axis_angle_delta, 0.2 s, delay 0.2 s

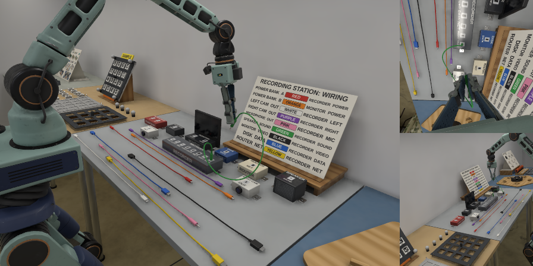R 578 -194 227, 7 -19 -98, 93 36 0, 9. Base. Camera -103 -822 533, 61 70 -37, 76 -64 3

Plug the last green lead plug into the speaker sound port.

position: 3.6 -11.0 0.7; rotation: -0.94 -0.34 0.06 12.2; gripper: 0.0
base: 0.0 0.0 0.0
